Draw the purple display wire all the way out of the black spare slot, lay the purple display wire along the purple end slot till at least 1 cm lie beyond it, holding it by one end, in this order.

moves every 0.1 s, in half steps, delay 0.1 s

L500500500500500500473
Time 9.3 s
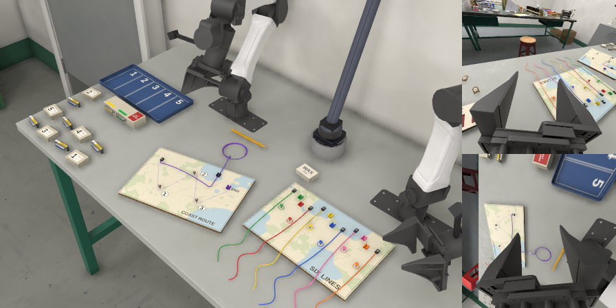C542 R466701542465591479519529594075 L577707406405522476477508597075

R500500500499502498500 L494500501495506496500
L480500502489518492500
R502500499496506493500 L468500504481530485500
R501500497493510490500 L457500509473540480500
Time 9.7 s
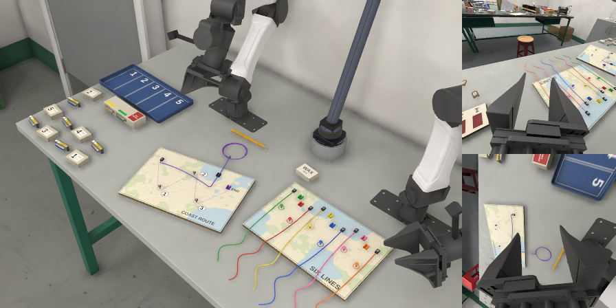C542 R466701542466592478522530593075 L573707407404526486490517598048

R501500497491516487500 L449500511468546479500
R501498497489518483500 L448500512466548480500
R500498496485522481500 L446500513465550482500
R499496494483526477500 L447500515464550483500
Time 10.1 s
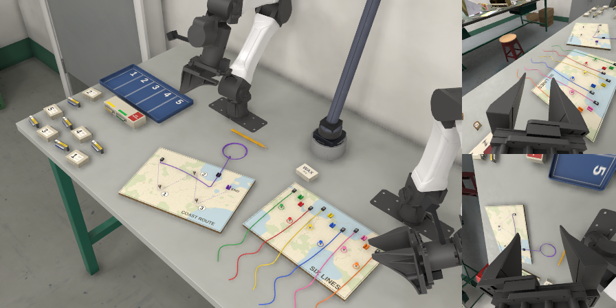C542 R466701542472593475533533588075 L564707409407536506520536591048

R496494493480530476500 L446502518465550485500
R494494494480532475500 L445502520464550488500
R493492492477532474500 L444500523465550489500
R490490490475534475500 L445500525463550490500
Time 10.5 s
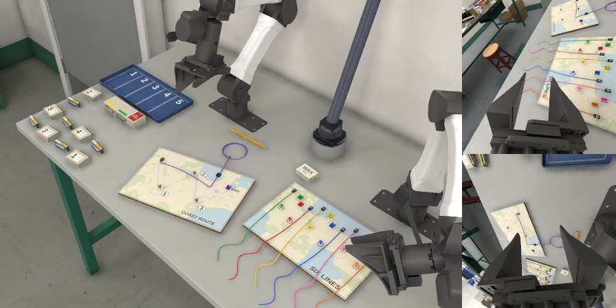C542 R464699540481593468555537575075 L554707412415546525549552569048

R484486488472536474500 L444500528462552493500
R480484488471538475500 L444502528463552495500
R475480488469538476500 L444502530464552497500
R470476491467538477500 L444502535464552497500
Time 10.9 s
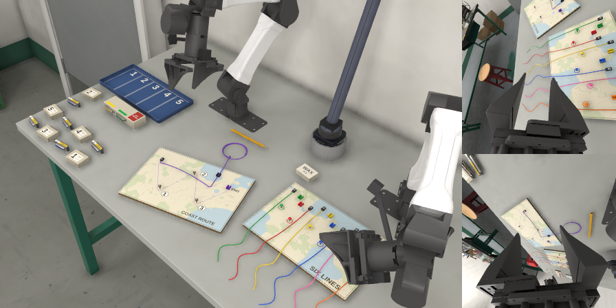C542 R460696538487587453578538549075 L542707418429558541570565530048

R465474494466536480500 L444502539465552498500
R462472498465536482500 L443504542465554498500
R462470500466534484500 L444504544464554501500
R461470503465534485500 L443504547465554503500
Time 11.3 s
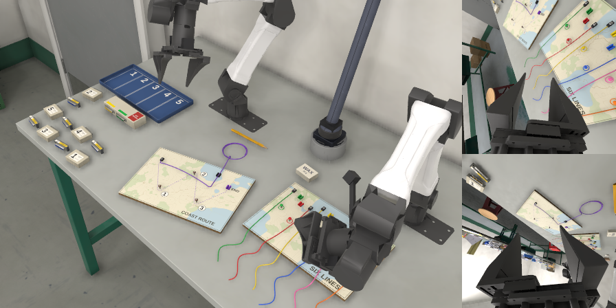C542 R454692538485579440590536525075 L532707425443567547574567494048

R460470506467532489500 L443504551468554504500
R459470508469530489500 L445504554468554504500
R461470512470526491500 L445506559469554505500
R464472513474524494500 L446508561469554505500
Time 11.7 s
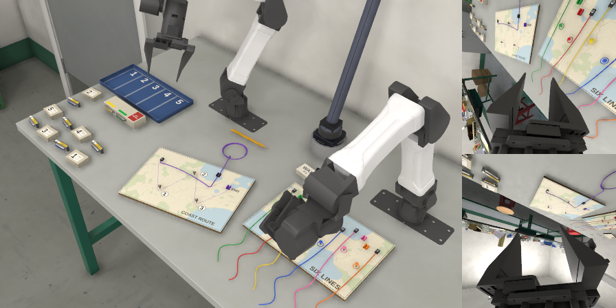C542 R446686540477565428595532498075 L520708436459576550560564452048

R468476513477520494500 L447512565470556507500
R473480512480518497500 L448512569470556507500
R479484511486514499500 L451514574472556506500
R486488508490510499500 L455518581472556506500
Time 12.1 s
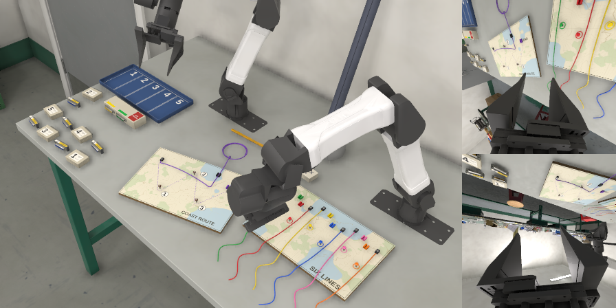C542 R443683543471558424595529486075 L511709448471583548538556426048

R490492503 L458522586473556508500
R494494501496502500500 L461522587473556508500
L463524592473558508500
L469526598473558510500
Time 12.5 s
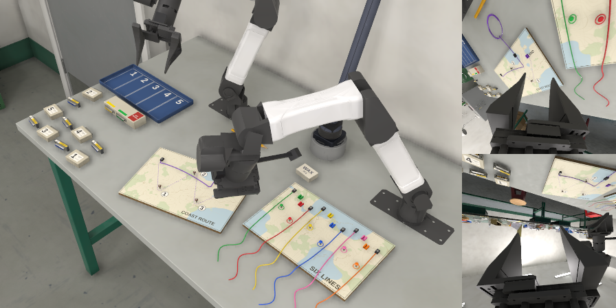C542 R441682543469557424595528483075 L502714467483590540499540409048

L476530604475558509500
L481532608475558509500
L486534610475558509500
L492536611475558509500
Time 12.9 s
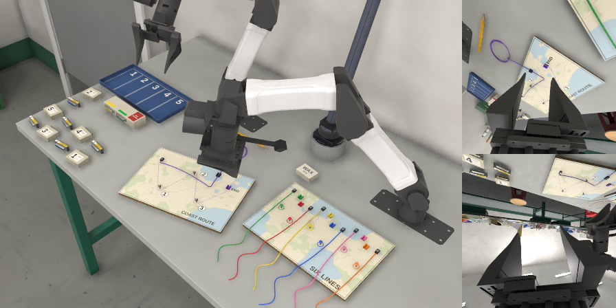C542 R441682543469557424595528483075 L499718485489594532467527409048

L499536612475558509500
L506536613476558511500
L511534605478554510500
L516532596480548509500
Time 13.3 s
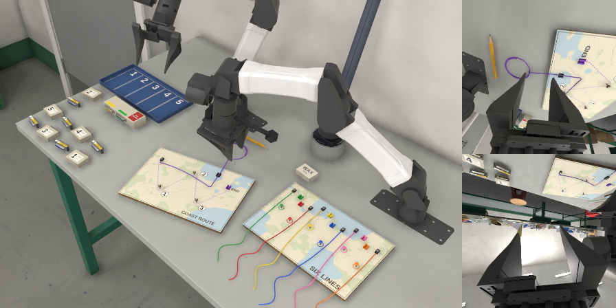C542 R441682543469557424595528483075 L499725506492597521435511425048

L516526580484540509500
L515520565488532507500
L511514546491524505500
L507510530495516503500
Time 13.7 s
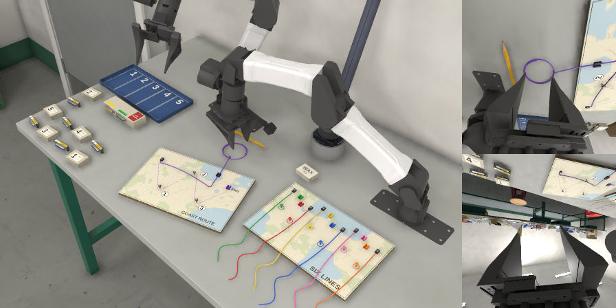C542 R441682543469557424595528483075 L502729520491599514419501441048

L507506517496510500500
L504504507
hold
hold
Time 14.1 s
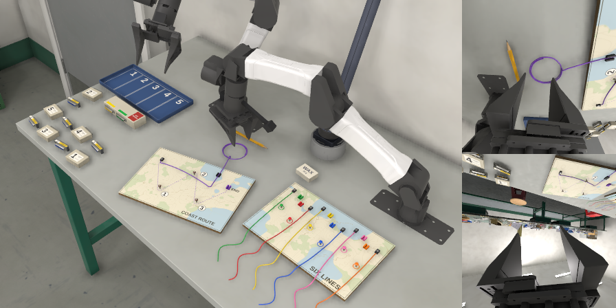C542 R441682543469557424595528483075 L502729521491599513417501444048

hold
L501510502499502498478
L502518508501504497500
L502526512500506496500
L504530516502508495500
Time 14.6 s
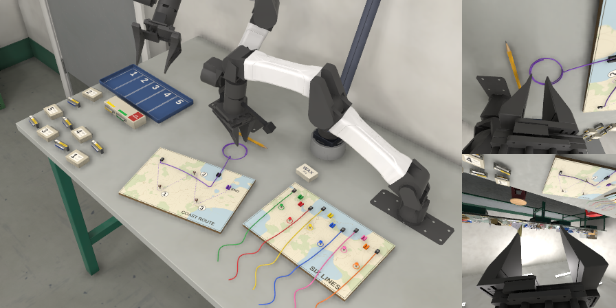C542 R441682543469557424595528483075 L503732523493599514416502445026

L505526513502506495500
L505516509500504496500
L501510506
hold
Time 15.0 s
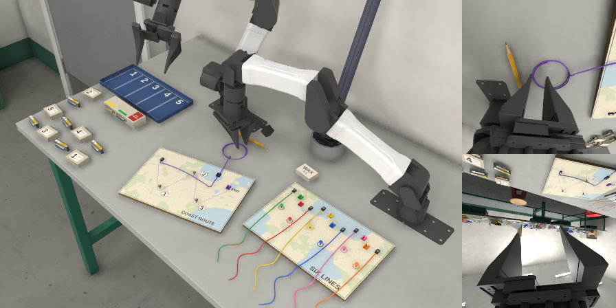C542 R441682543469557424595528483075 L503735524496599514415504447026

L501504502502502499500
hold
hold
hold
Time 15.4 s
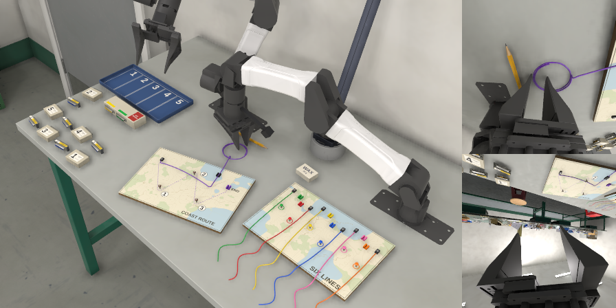C542 R441682543469557424595528483075 L504736524497599514415505447026

hold
L498502501500502500494
L498510501
L500518500
L503522501
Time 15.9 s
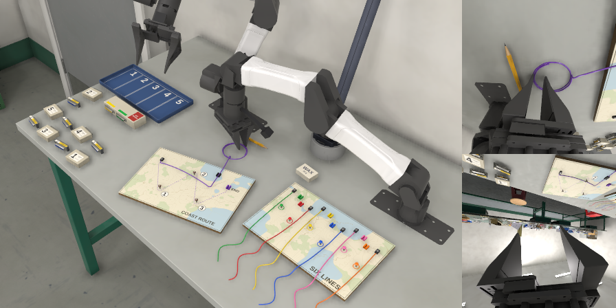C542 R441682543469557424595528483075 L503737524496599514415504447020

L503520501500500500500
hold
L502518499
hold
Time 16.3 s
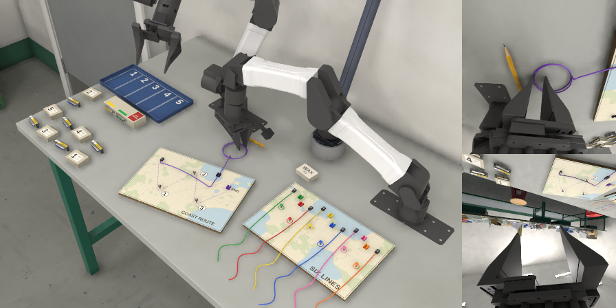C542 R441682543469557424595528483075 L503737524495599515415504447020

hold
L502518499498500496480
hold
hold
L503516501
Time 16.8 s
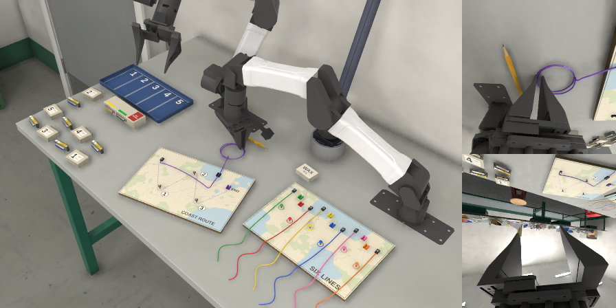C542 R441682543469557424595528483075 L503737524495599514415503447000

hold
hold
L502504499502500499500
L504492498
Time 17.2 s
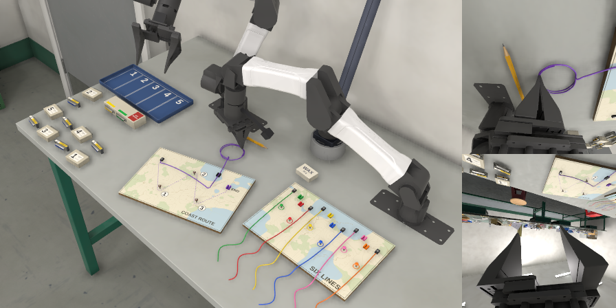C542 R441682543469557424595528483075 L503737524495599515415503447000

L503476496504496503500
L500460491506490506500
L498440488508480511500
L494430480509472513500
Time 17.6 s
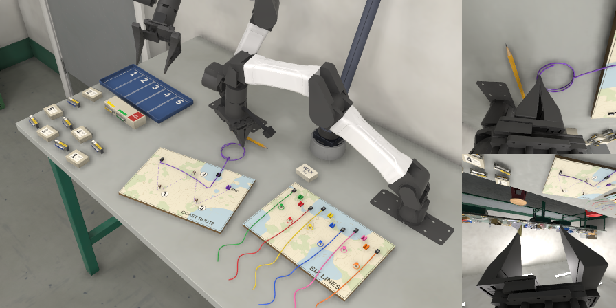C542 R441682543469557424595528483075 L503732523492598516417502444000

L495436478509466513500
L495448478508464511500
L496458480507462508500
L493464483507460505500
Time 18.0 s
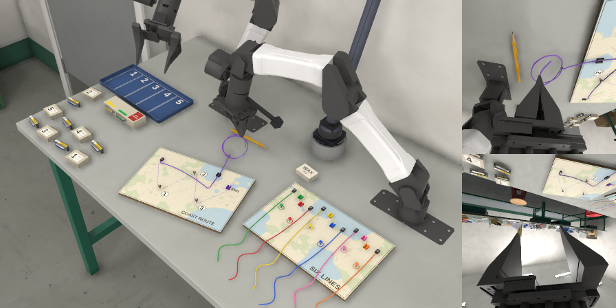C542 R441682543469557424595528483075 L502721519480596519433500426000

L492470486507460505500
L491476487507460505500
L490480490505464504500
L489484492504470503500
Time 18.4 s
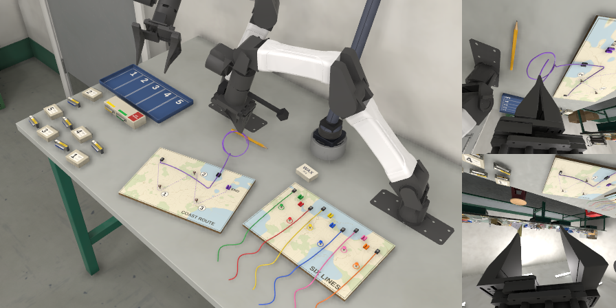C542 R441682543469557424595528483075 L501716516473595517453502412000

L493488495504482503500
hold
hold
hold
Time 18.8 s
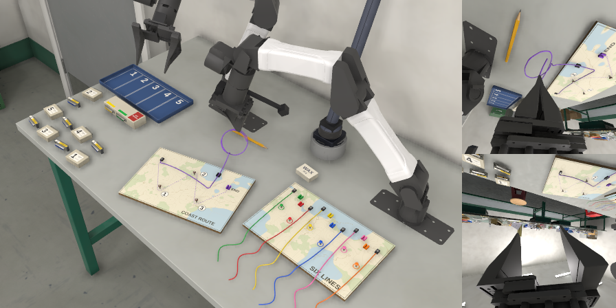C542 R441682543469557424595528483075 L500715516472595516460503408000

L497496499501496502500
L496490493504488503500
L494484485508480502500
L491476475511470503500
L488470473514464504500
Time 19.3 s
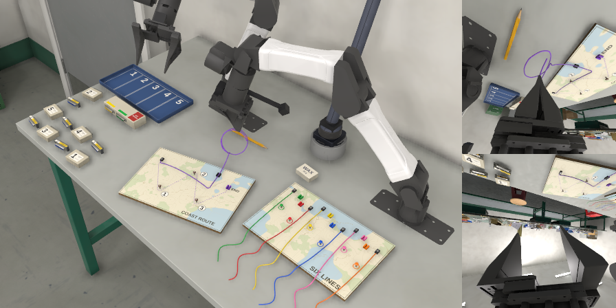C542 R441682543469557424594528483075 L500713513469594516470507405000

L488466470516460505500
L488466470518460504500
L490464469519458506500
L488466470519458506500
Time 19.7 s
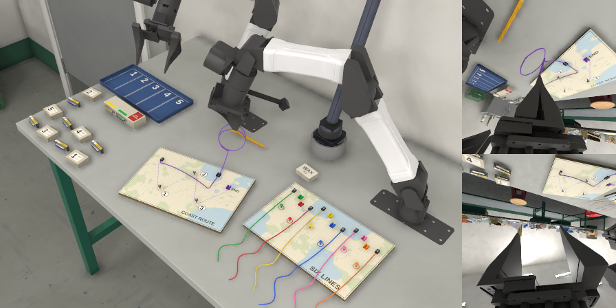C542 R441682543469557424595528483075 L498708508464592517492515401000

L488466470522460506500
L488466470522460506500
L488466470523462508500
L487468471523462508500
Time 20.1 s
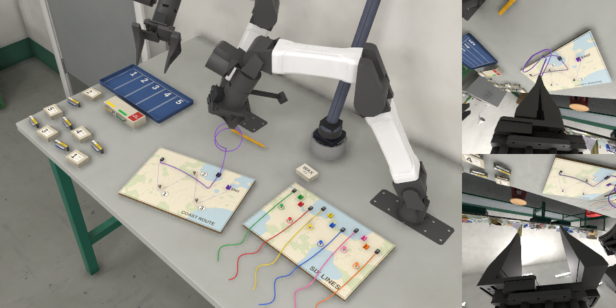C542 R441682543469557424594528483075 L496701501455587518520529406000

L488468473524464510500
L488468473525464512500
L488468473527464513500
L485470472527466513500
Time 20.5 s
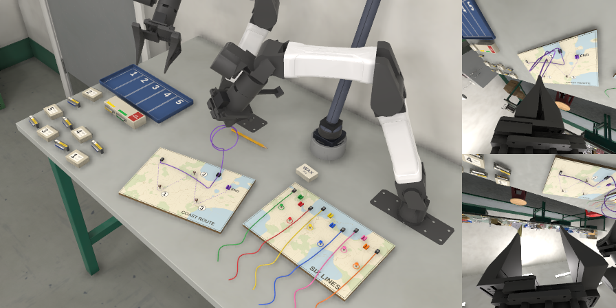C542 R441682543469557424594528483075 L493696496445581519538545419000

L486470474528468514500
L488468473528468514500
L489466472529468516500
L488466470530470518500
